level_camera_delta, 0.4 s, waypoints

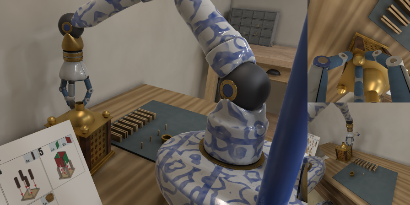R -235 374 835, 0 100 0, 89 0 -46, 29, tips 0 -23 147, 20 11 146, -19 11 146. Base. Camera 542, 2 39 92, 100 -6 0

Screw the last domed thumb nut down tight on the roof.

R500500500500507500491t500506499i496498500m504498500
